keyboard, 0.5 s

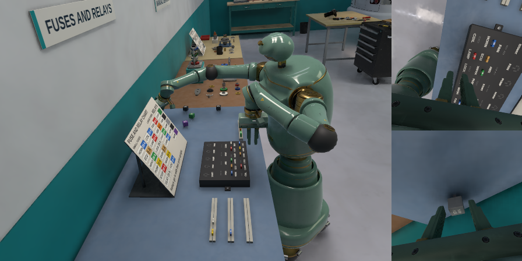R -292 726 1574, -41 88 24, -51 0 -86, 46. L 184 613 993, -1 100 0, -100 -1 9, 15. Base. Camera 765, -4 48 88, 100 8 0

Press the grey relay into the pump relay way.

R> f4 x46
